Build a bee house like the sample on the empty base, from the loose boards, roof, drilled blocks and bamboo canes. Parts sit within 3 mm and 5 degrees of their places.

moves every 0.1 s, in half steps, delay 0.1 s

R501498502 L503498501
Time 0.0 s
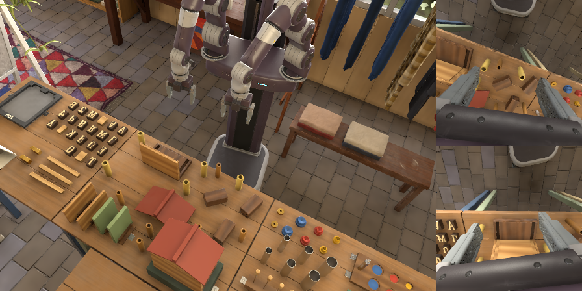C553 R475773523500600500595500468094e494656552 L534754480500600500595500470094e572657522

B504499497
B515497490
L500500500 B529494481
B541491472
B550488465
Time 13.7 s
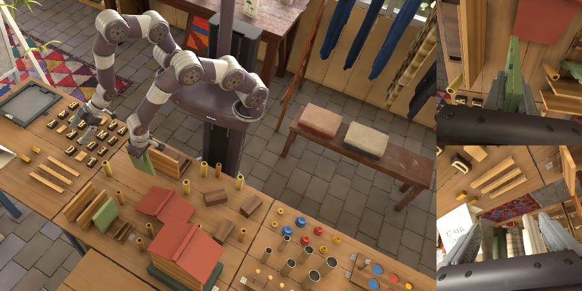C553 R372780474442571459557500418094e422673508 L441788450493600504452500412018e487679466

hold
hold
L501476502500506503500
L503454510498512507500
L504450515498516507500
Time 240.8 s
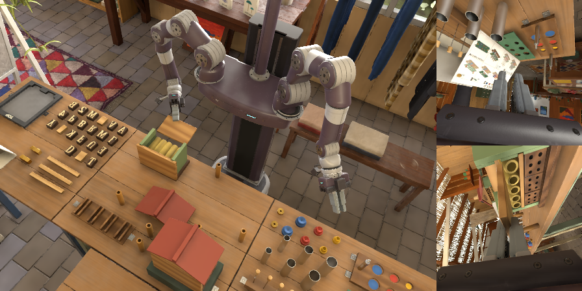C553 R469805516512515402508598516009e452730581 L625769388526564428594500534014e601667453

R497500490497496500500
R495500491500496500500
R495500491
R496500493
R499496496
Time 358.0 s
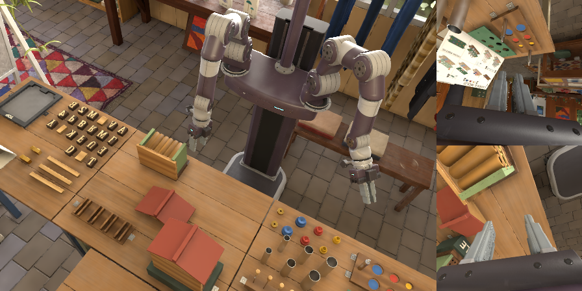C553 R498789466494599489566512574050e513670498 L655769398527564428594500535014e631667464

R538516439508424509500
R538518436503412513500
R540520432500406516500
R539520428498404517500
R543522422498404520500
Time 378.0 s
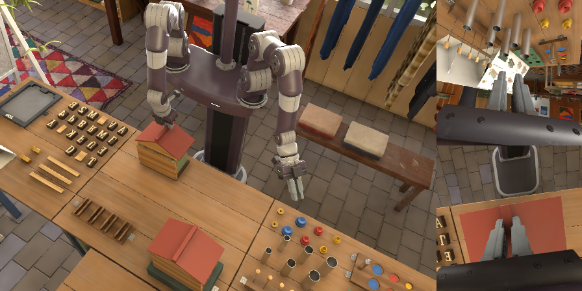C553 R464782491512597521589499454014e461663505 L589769399527564428594500535014e565667465

R494498505
R494500505
R494500505
R494498505
R494496505
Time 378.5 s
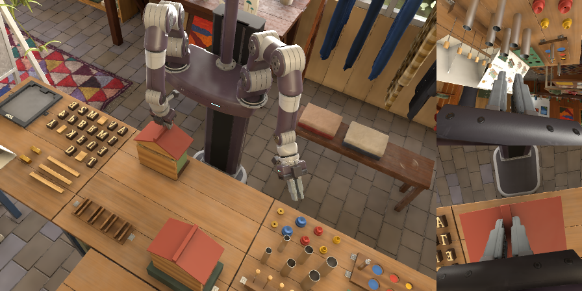C553 R463783491513597521589498454014e460663506 L589769399527564428594500535014e565667465

R497500503500498503500
R500502500
R499502496
R497500493
R494502489501502502500
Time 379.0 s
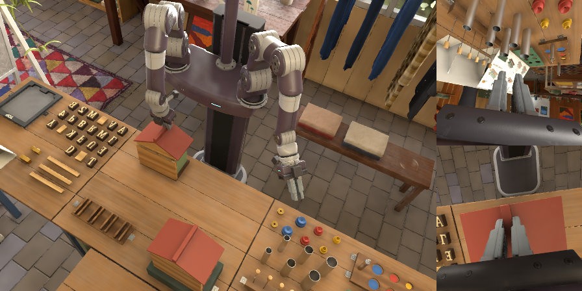C553 R462783491513597522589498455014e460664505 L589769399527564428594500535014e564667465

R494502489
R494502492503502500500
R492504491504502499500
R494504492506502498500
R495504494504502499500
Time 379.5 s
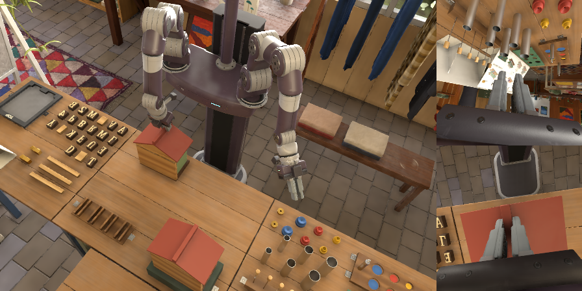C553 R461783489516595527589498454014e458666501 L589769399527564428594500535014e565667465

R497504497503500500500
R499504498501500502500
hold
hold
hold
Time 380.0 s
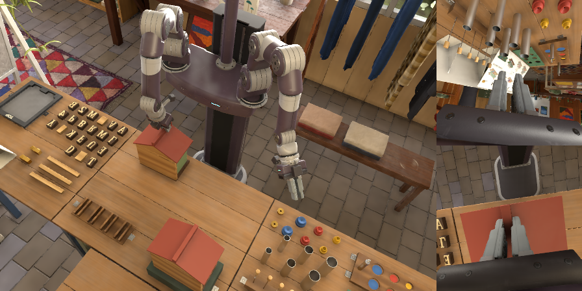C553 R461783488517594528588498453014e457667501 L589769400527564428594500535014e565667465

hold
R497502500
hold
hold
hold
hold
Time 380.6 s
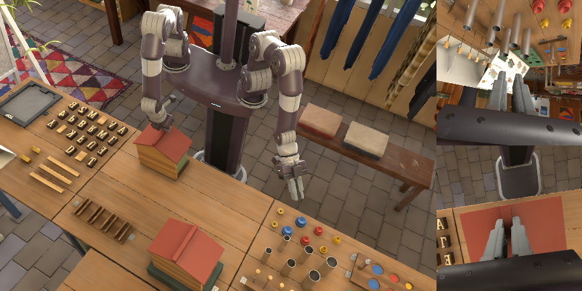C553 R461784488516594529589500453014e458667500 L589769399527564428594500535014e564667465

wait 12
R498498501
hold
R498498501500500500500
hold
hold
hold
hold
hold
R498498501499500498530 L483480508497504500540
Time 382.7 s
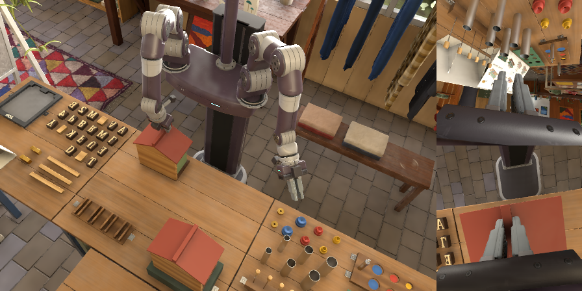C553 R461784488516594530588500453014e458667500 L589769399527564428594500535014e565667465

R497498500 L468462515495508497540
R497482503 L458460518495510497540
R497460505 L455470521496512498540
R498438504 L457482519499514498532
R500428503 L453492522502514499500
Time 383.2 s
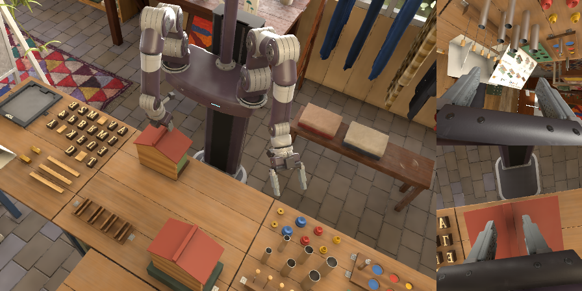C553 R461776488516594529589499453044e458662505 L579761403521562424597499526094e559662472

R503434503 L431500529503520500500
R500446503e506482521 L403506539504530499500e474488506
R498470504e503486516 L382514548506538498500e470490498
L375520552507542499500
L373528553506546501500
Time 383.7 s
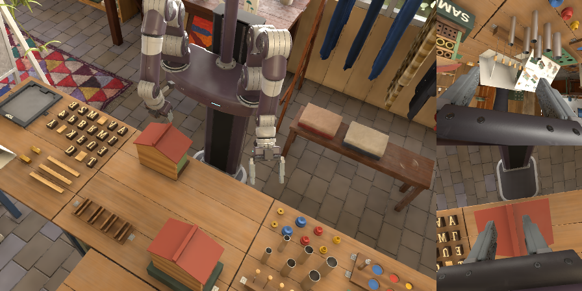C553 R461766488516594529588499453044e460656512 L554764413502565424600496500094e552659474

R500498500 L374530554506548501500
L379532553507548502500
L386532550505546503500
L407526544504540502500
L425520534503532503500
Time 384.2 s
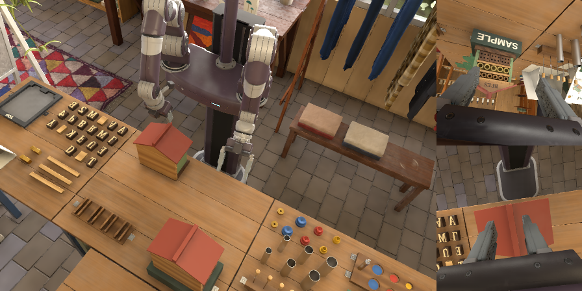C553 R461765488516594529589499453044e460656512 L525772426474568432592497461094e542664471

L437518530503528503500
L443518528503526503500
L450516524501520502500
L458512521500518503500
L458510521500518503500
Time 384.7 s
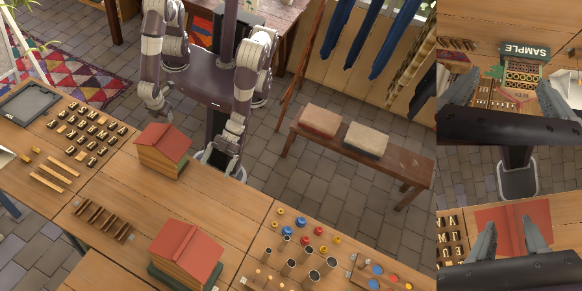C553 R461765488516594529588499453044e460656512 L511777432460568439583499444094e535668469

L455514523501520502500
L452514523501520502500
L453514525500518503500
L456514522500518503500
L461514521500516503500
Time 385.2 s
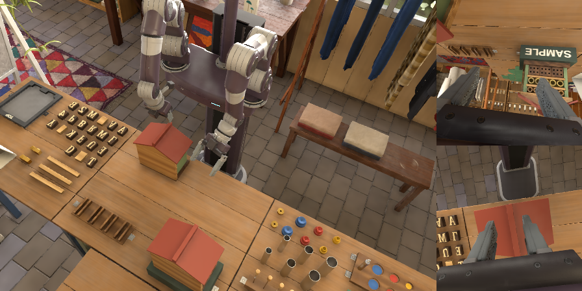C553 R461765488516594529588499453044e460656512 L499781437449568447572500431094e528672468

L455514523500518503500
L449516526498520504500
L447518527498520504500
L453516525500518503500
L471508518498512501500
